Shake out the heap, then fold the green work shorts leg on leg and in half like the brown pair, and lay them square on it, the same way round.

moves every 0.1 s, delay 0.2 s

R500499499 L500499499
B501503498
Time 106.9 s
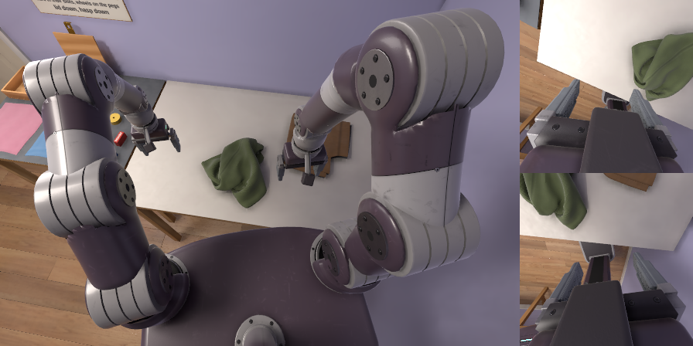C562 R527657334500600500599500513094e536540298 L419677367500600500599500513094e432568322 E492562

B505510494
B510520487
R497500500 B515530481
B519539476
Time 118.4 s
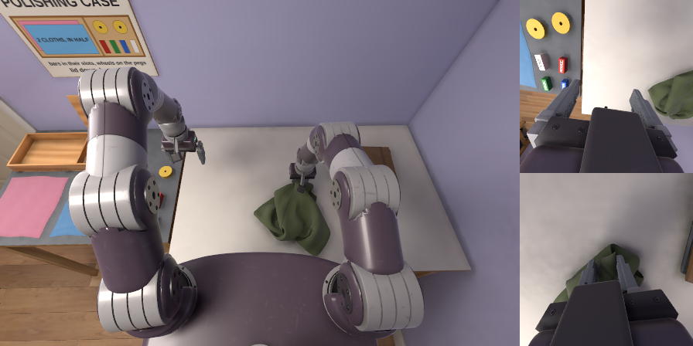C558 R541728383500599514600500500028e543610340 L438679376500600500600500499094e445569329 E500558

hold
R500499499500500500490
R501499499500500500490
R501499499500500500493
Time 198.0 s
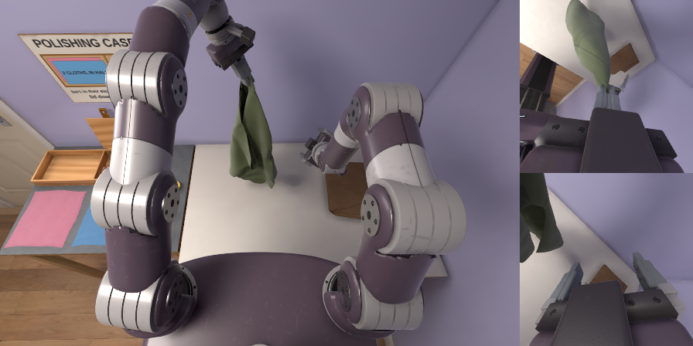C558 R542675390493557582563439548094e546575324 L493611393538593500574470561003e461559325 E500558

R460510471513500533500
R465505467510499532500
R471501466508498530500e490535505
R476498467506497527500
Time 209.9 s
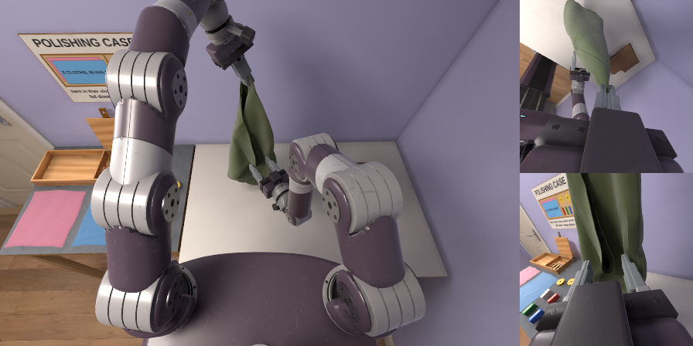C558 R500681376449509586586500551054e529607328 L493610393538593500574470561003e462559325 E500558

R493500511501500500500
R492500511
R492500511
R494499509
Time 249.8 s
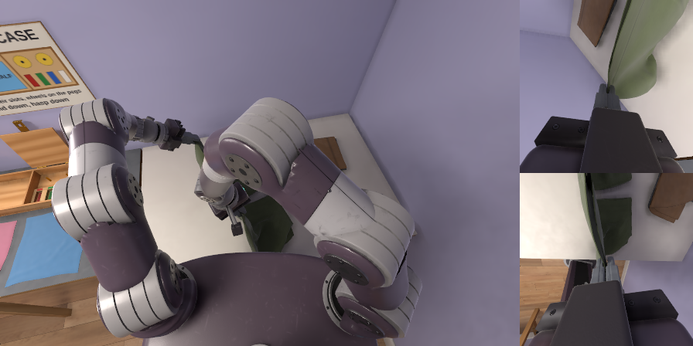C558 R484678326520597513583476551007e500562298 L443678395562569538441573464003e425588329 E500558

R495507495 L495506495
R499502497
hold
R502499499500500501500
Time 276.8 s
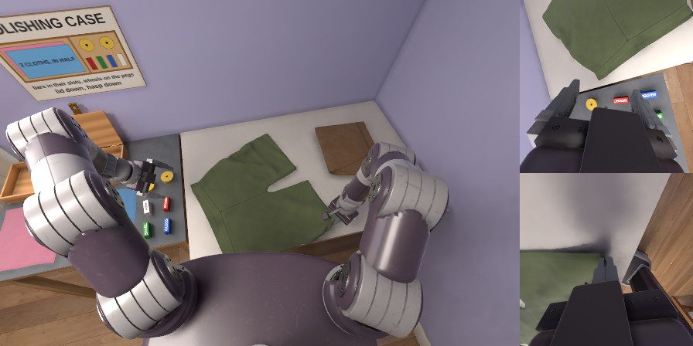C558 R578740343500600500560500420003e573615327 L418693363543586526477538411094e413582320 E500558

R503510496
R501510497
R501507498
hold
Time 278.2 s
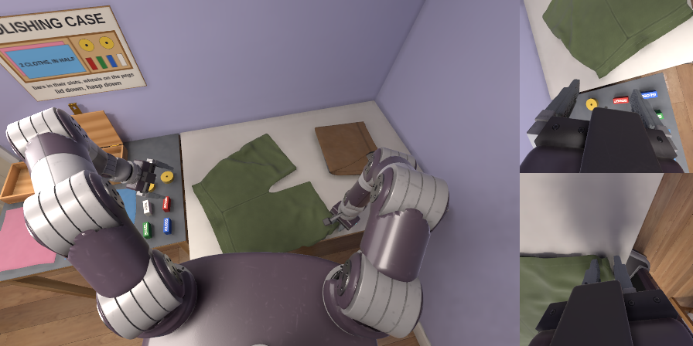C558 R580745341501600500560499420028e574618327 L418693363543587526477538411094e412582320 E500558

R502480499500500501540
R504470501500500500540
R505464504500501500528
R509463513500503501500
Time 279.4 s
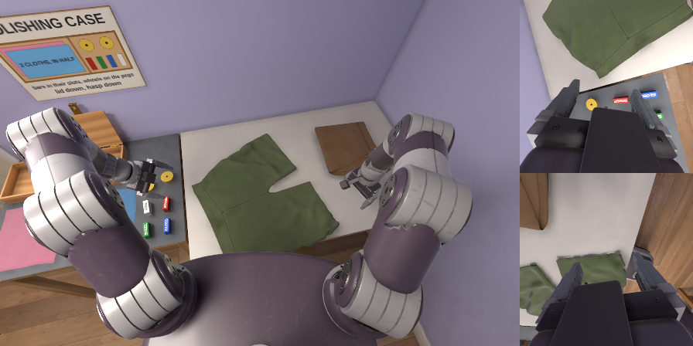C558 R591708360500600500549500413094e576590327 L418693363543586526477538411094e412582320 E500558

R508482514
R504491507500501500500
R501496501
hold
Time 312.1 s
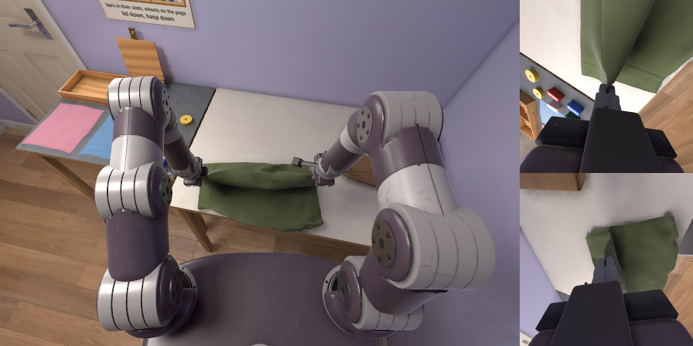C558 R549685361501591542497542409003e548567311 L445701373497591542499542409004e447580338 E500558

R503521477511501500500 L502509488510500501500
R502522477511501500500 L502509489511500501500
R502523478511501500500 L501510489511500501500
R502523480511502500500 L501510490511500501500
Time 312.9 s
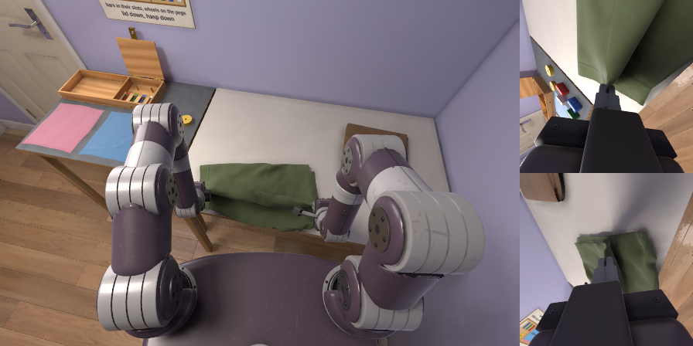C558 R551706343503574567494567426003e550594313 L446711364496574567498567426004e448601342 E500558

R501519484509501500500 L501508493508501501500
R501513488506501500500 L501506495506501500500
R501507493e501524524 L501503497504500500500e501510494
hold
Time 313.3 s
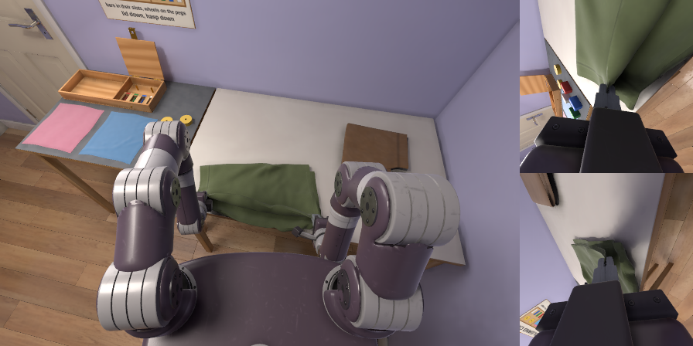C558 R551714337504565576493576436003e550610311 L447715361496565576497576435004e448613342 E500558

hold
hold
hold
hold
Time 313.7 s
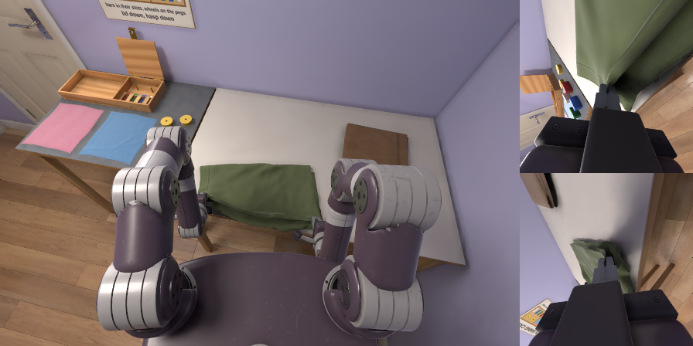C558 R551715336504564576493576436003e551614318 L447715361495564577497577436004e448613340 E500558

R500499501 L500499499
R500500501
R500500500
hold
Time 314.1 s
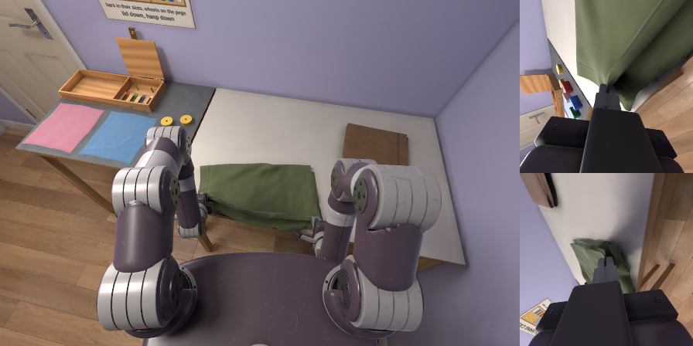C558 R551715336504565576493576436003e551614318 L447715361495564577497577436004e449613341 E500558

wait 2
Re499503507
Re499506511
R501500498e500506508
R502500496501500499500 L500499498
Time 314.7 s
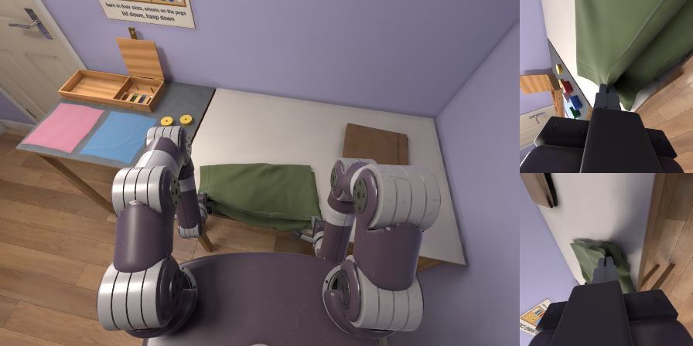C558 R551715336504565576493576436003e551615320 L447715361495564577497577436004e449613341 E500558

R503500493501501499500 L500500496501500500500
R503500491500501499500 L500501494
R503501489500501498500 L500501493502500500500
R504501489 L500500494502500500500
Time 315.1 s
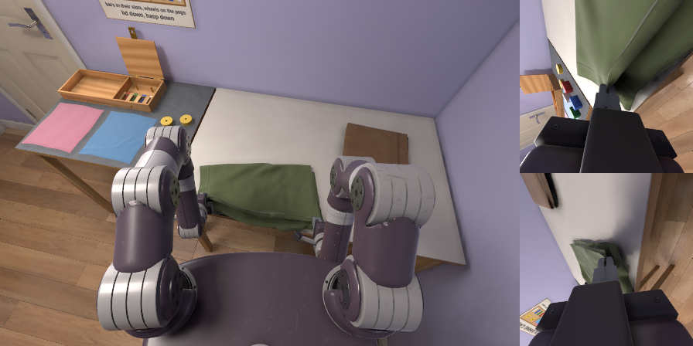C558 R552715335505564577493577436003e551616320 L447715360495564577497577436004e448614340 E500558

R504501491500501499500 L499501494502500500500
R504501492500501499500 L500501495
R502500494 L500500497
hold
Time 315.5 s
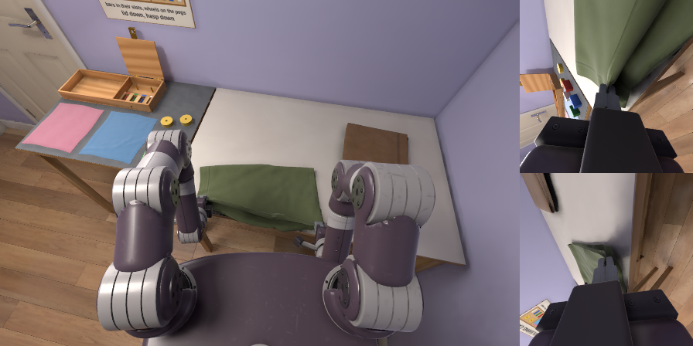C558 R553716331507564576494577436003e553619319 L447715358495562578497578438004e448617340 E500558

hold
hold
hold
hold
hold
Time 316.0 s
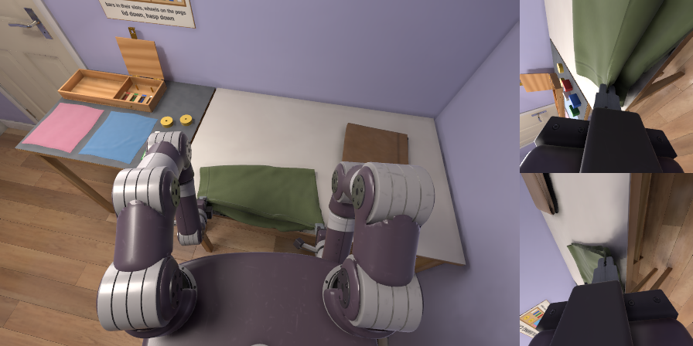C558 R554716330507564576494577436003e553619319 L447715357495562578497578438004e448617340 E500558

R501499499500500499519 L500499499500500500518
hold
hold
hold
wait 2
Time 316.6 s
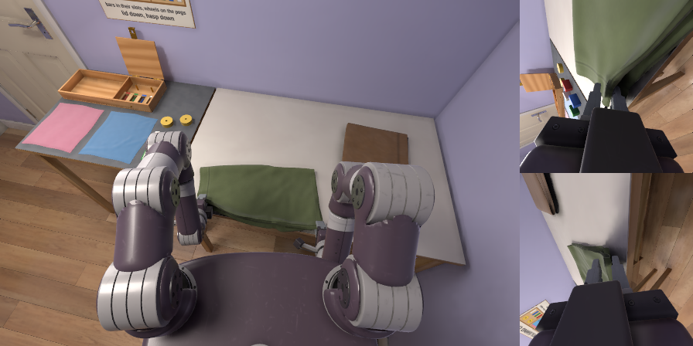C558 R554716330508564576495577436022e552619319 L447715357495562578497578438022e448617340 E500558

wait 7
B496500500
B485500500
B472500500
Re502505507 B465500500
B468500500
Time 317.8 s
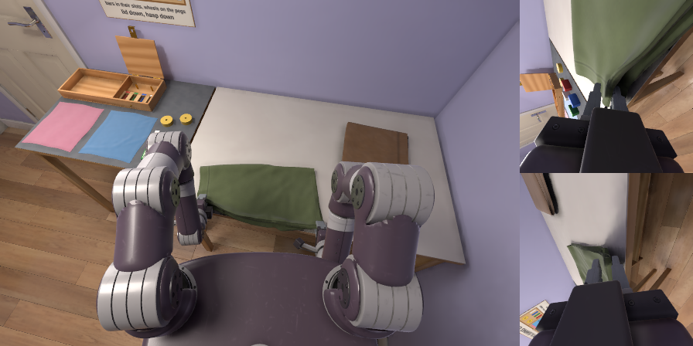C558 R554716329508564576495576436022e552619317 L447716356495562578497578438022e448617338 E500558

B481500500
hold
hold
hold
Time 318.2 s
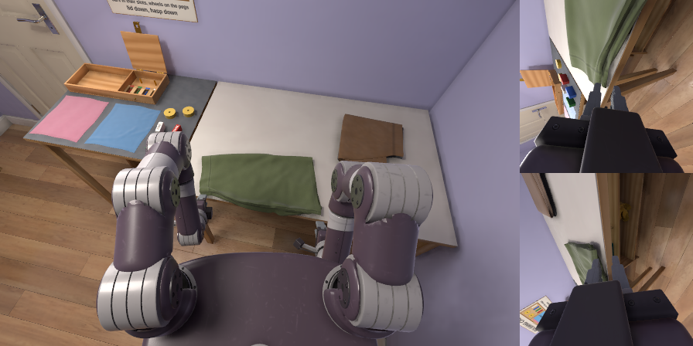C558 R554715332508563577495577437022e553619324 L447715359495561579497579439022e448617344 E500558

hold
hold
hold
hold
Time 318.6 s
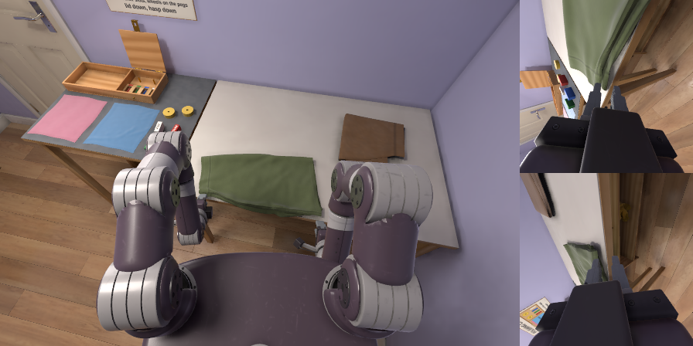C558 R554716329508564576495577436022e553619319 L447716357495562578497578438022e448617339 E500558

hold
hold
Re500502505
Re501504508
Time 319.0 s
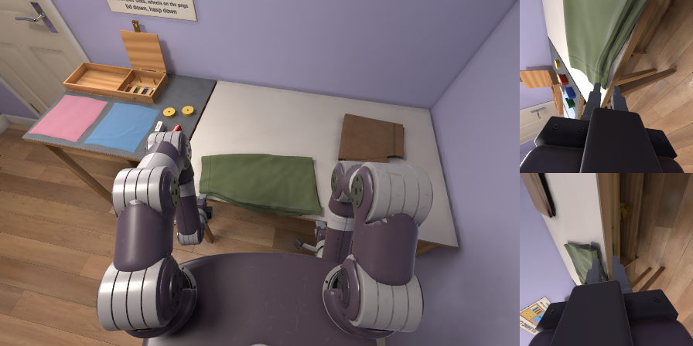C558 R554716330508564576495577436022e553619320 L447716357495562578497578438022e448617340 E500558

R500498500499500500525e501501509 L500497499499500500525
R500494503496500501500 L500493499495500500500
R501489506491500501500 L500488499491500499500
R501484508486500501500 L500481500487500499500
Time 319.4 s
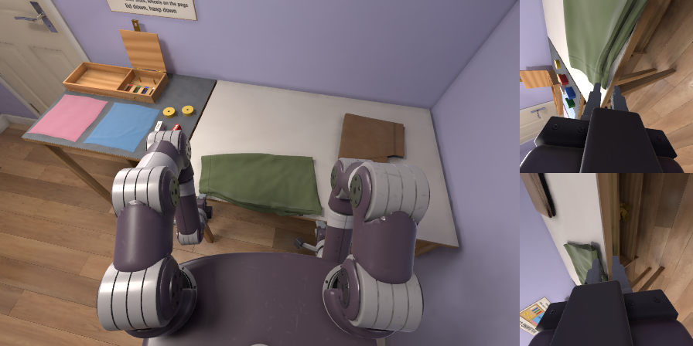C558 R554715330508565575495576435044e553618324 L447714357495563577497577437035e448613340 E500558

R501480510483500502500 L500476499483500499500
R501479512482500502500 L500475500482500499500
R502480515481500502524 L500476501481499498540
R502483519481500502500 L500480504481499498540
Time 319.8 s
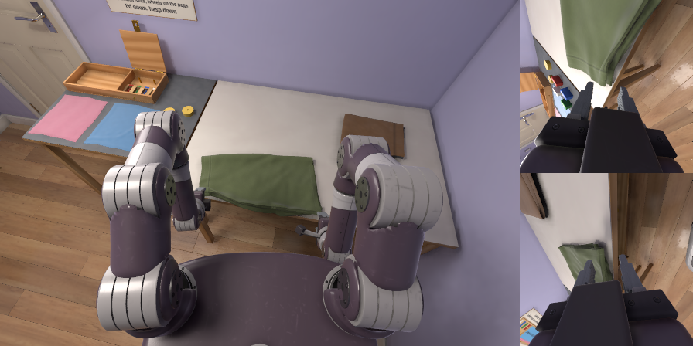C558 R554708334506580560493560420047e554595327 L447706358496578563498563422047e448592339 E500558

R502485524482500502500 L500482508481500498519
R503487527482500501500 L500484510480500498500
R503487528482500501500e500475507 L500485510480500499500e500484494
R502487529482500502500 L500484511481500499500
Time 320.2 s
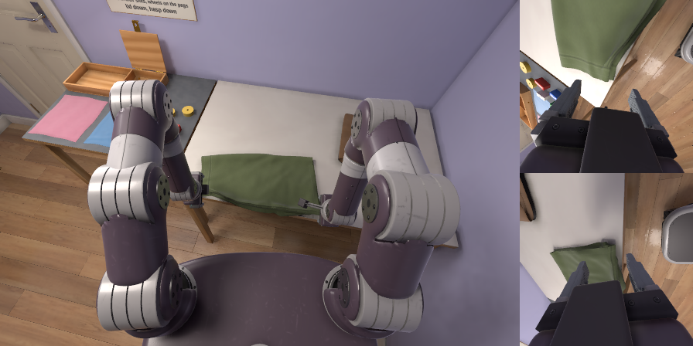C558 R555701344504593537491537407071e554577327 L447698360498592539500539408094e448574335 E500558

R502488528482500502500 L500484511481500498500
R502488524483500501500 L499485509482500498500
R500488520485497501500 L495486505484499499500
R497491512492490501500 L490489499491496499500
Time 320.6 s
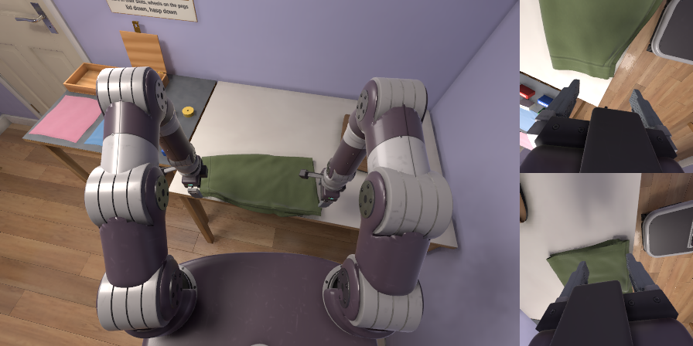C558 R556698356501599510491510401071e554573330 L446693365499599511500511401094e448570333 E500558

R494494506498484500500 L486493495497493499500
R492496501500482500500 L483495491500491500500
R491496499500481500500 L482495490500491500500
R490497499500481500500 L482495490500491500500
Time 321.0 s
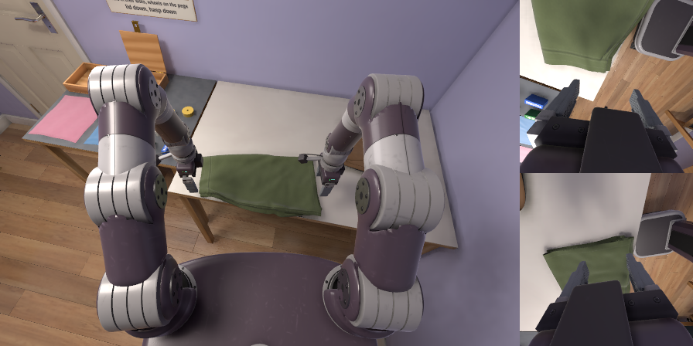C558 R555694361500600500508500400071e552573331 L442689364500600500508500400094e444569332 E500558

R491497499500482500500 L482496490500491500500
R491497499500482500500 L483496490500491501500
R491497499500481500500 L483496490500491501500
R491497499500481501500 L482496489500491500500
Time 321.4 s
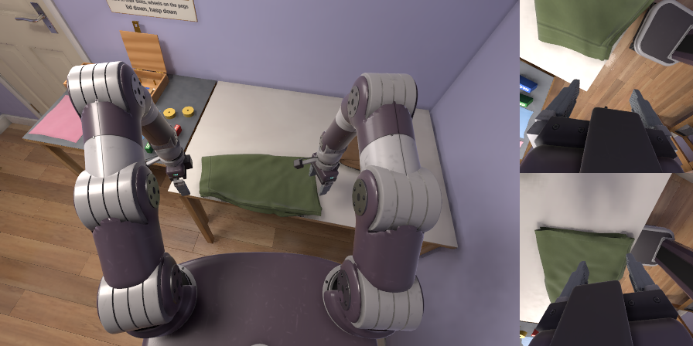C558 R551693361500600500535500406071e549572331 L434687361501600500521500402094e439567330 E500558

R491497499500482501500 L482495489500491500500
R491497499500482500500 L483495489500491500500
R491497499500482500500 L483496490499491500500
R491497499500482500500 L483496490499492501500
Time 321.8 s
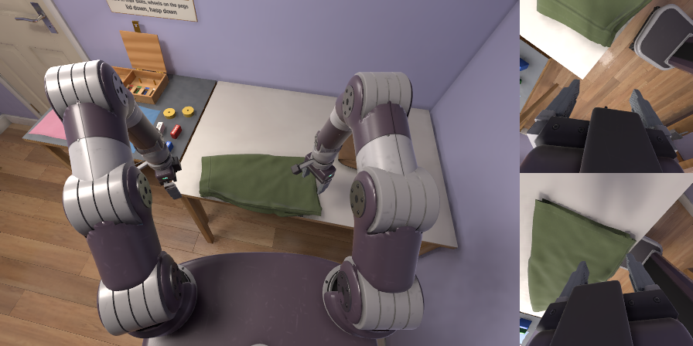C558 R547692361500600500560500420071e547571330 L426686356500600500535500406094e434565327 E500558

R492497499500482500500 L483495490500492501500
R492497498500482500500 L483495489500491500500
R491497498500482501500 L482496489500491500500
R491496499500481501500 L482496490500491501500
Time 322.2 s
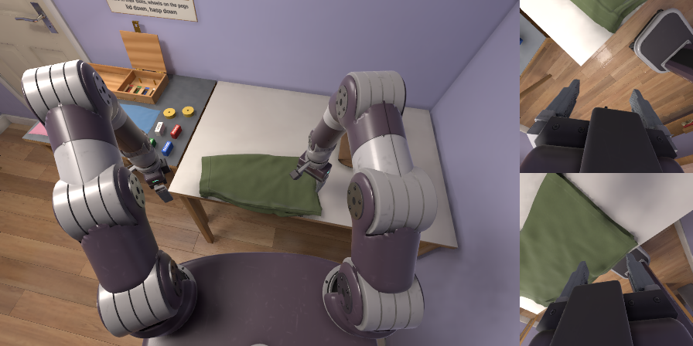C558 R543691361500600500580499440071e544570330 L418684352500600500547500411094e429563324 E500558

R492496500500482500500 L484496491500492501500
R494498500500486500500 L488496492500493500500
R496499499500491500500 L492497494500495500500
L496498497
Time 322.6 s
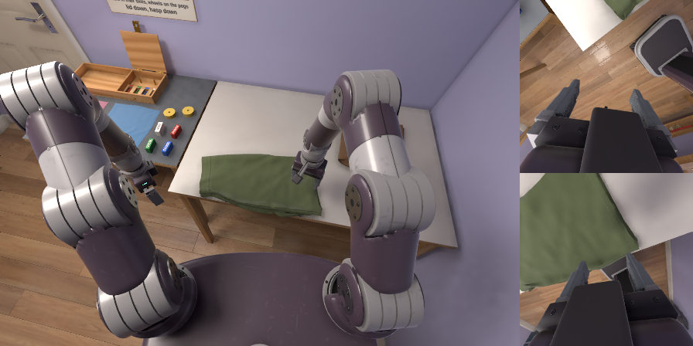C558 R539690361500600500592500461071e542570329 L412683349500600500556500417094e425562321 E500558

hold
R501499499
hold
hold
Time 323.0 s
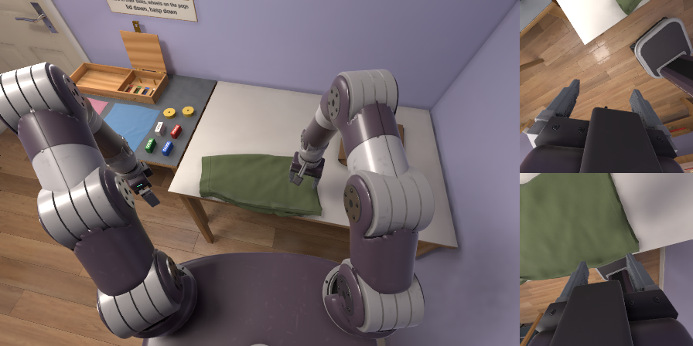C558 R538690361500600499595500469071e541570329 L409683348500600500560500420094e424562320 E500558

hold
R501499499
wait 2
B501500500
L501499499 B508501500
B519503501
B531505501
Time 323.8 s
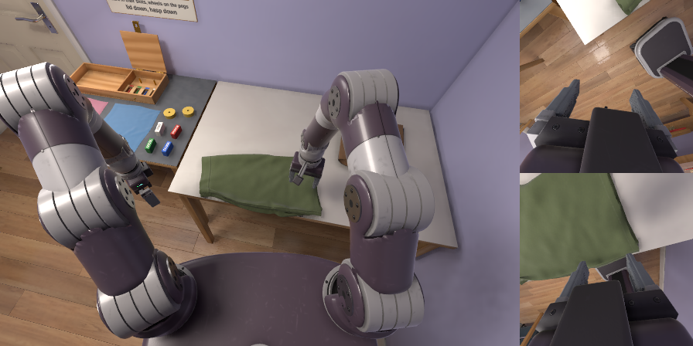C558 R538690362500600500595500469071e541570330 L409682348500600500560500420094e424562322 E500558

B541507501
L500501504 B548508502
B554509502
B557509502
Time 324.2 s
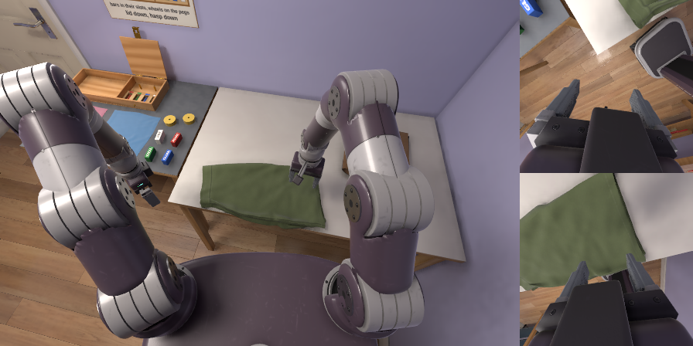C558 R538690361500600500595500469071e541570330 L409682348500600500560500420094e424562321 E500558

R501499498 B558509502
B556509502
B550508501
B543507501
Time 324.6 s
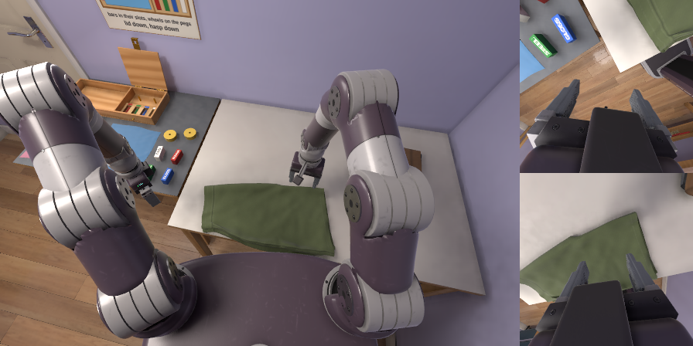C558 R538690361500600499595499469071e541570328 L409683347500600500560500420094e424562320 E500558

B533505501
B522504501
B511502501
hold
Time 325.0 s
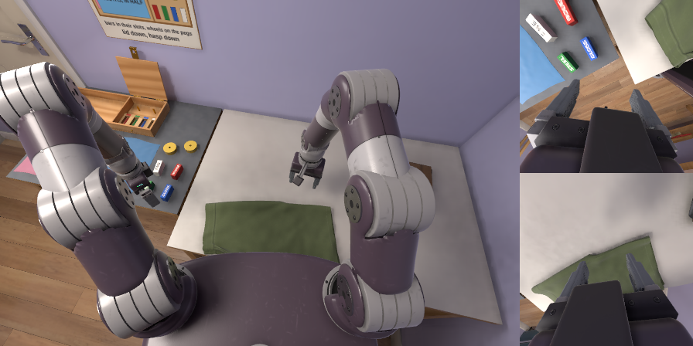C558 R538690359500600499595499469071e542569327 L410683346500600500560500420094e424562318 E500558

hold
hold
hold
hold
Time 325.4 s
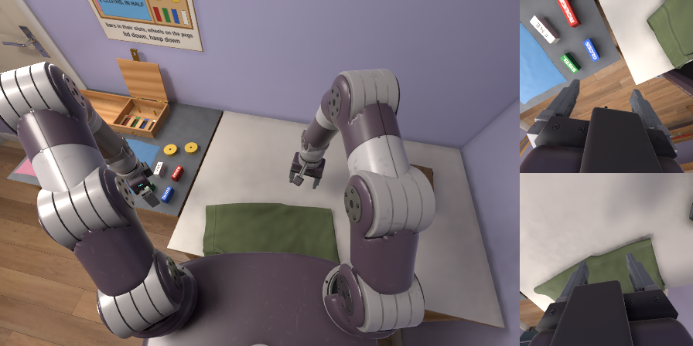C558 R538690361500600500595500469071e541569330 L409682348500600500560500420094e424562321 E500558

hold
hold
hold
R492500496500499500507
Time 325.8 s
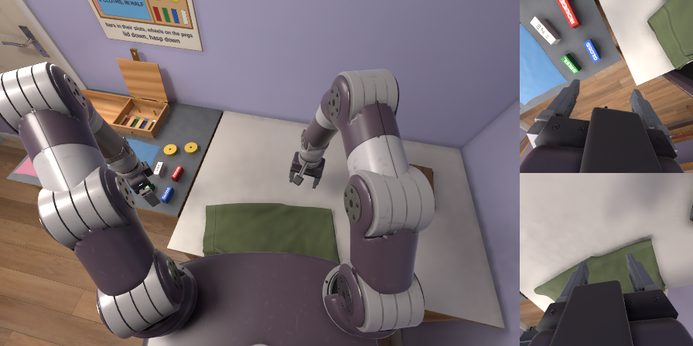C558 R538690361500600499595499469071e541570329 L409682348500600500560500420094e424562320 E500558

R482502493500498500500
R471504489500496500500
R463504485500495500500
R459504483500495500500
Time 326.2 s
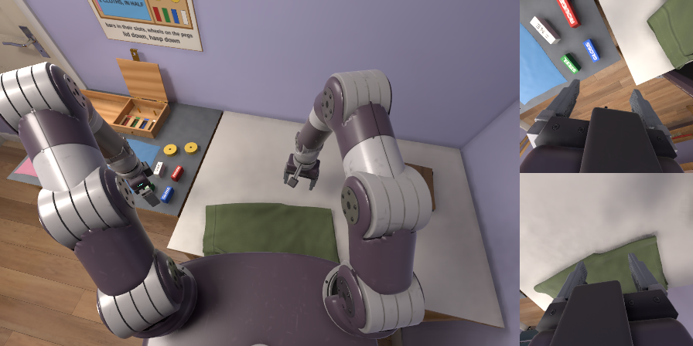C558 R531691358501600499596499472078e536570328 L409682348500600500560500420094e424562320 E500558

R459505484500495500500
R460505484500494500500
R460505484500494500500
R459505484500495500500
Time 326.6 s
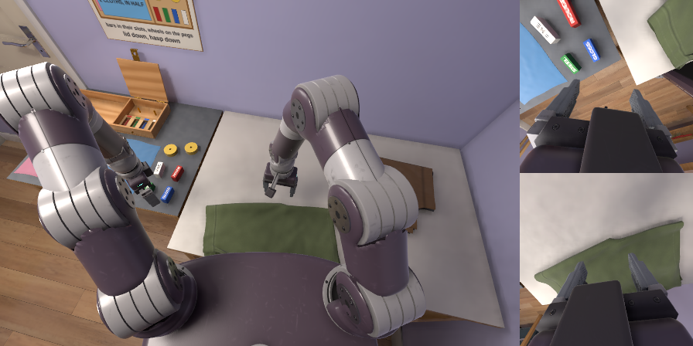C558 R513693352502600500598498479078e523572325 L409682348500600500560500420094e424562320 E500558

R459505484500495500500
R459505484500495501500
R458504484500495501500
R459505484500494500500
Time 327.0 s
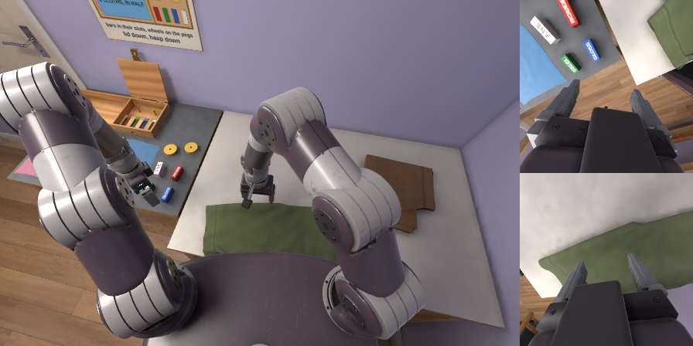C558 R495696345503600500599497487078e510575320 L410682348500600500560500420094e424562320 E500558

R459505484500494500500
R460506485500495501500
R461507486500495501500
R463512487500496500500
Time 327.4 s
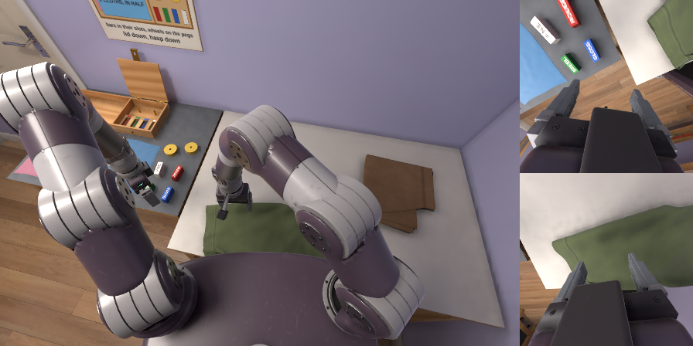C558 R477698339504600500600496495078e499579315 L410682348500600500560500420094e424562321 E500558

R466518488500497501500
R469526491500498501500
R474530493
R480527494
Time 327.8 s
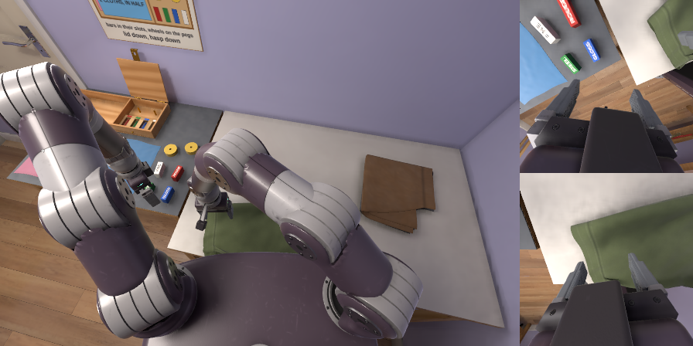C558 R462706335504600500600496500078e489590311 L410682348500600500560500420094e424562321 E500558

R486519496
R493510497
hold
R501500499500500501500
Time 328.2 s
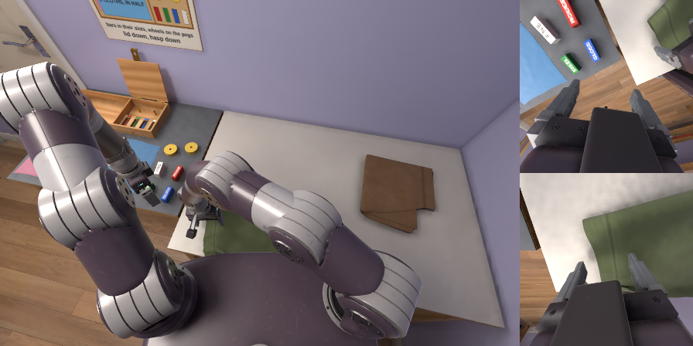C558 R455715333504600500600496500078e485600309 L410682348500600500560500420094e425562321 E500558

hold
hold
hold
hold
R501501500
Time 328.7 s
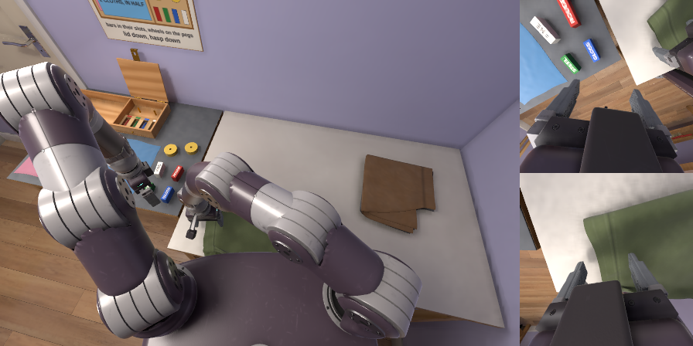C558 R455716333504600500600496500078e485600309 L410682348500600500560500420094e424562321 E500558

R501504500
R501508499
R500509499
R500508499
R501505499
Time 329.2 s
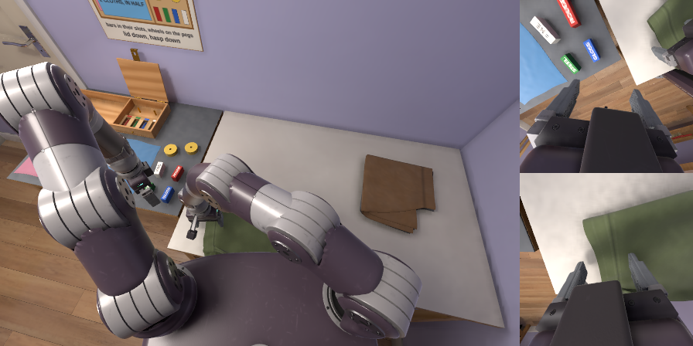C558 R455719333504600500600496500078e485603310 L410682348500600500560500420094e424562321 E500558

R501503499
hold
hold
hold
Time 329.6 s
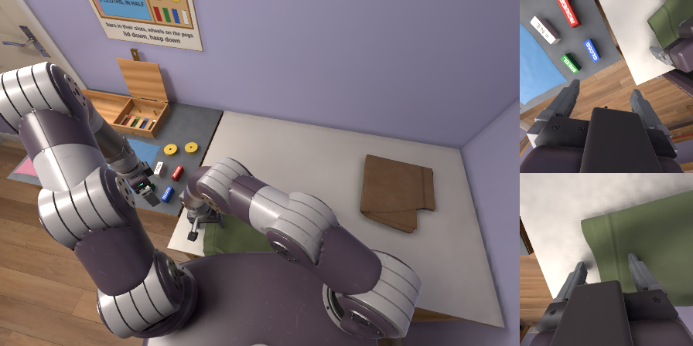C558 R455721333504600500600496500078e485605310 L410682348500600500560500420094e424562321 E500558

R501500499
R501502499
R501503499
R501503500
R501503499
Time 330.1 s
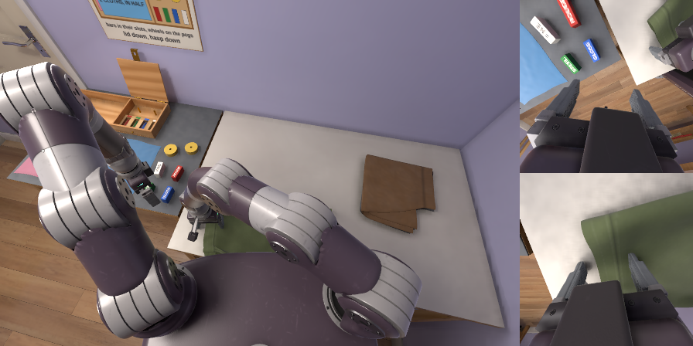C558 R455722333504600500600496500078e485606310 L410682348500600500560500420094e424562321 E500558

R501503499
hold
hold
hold
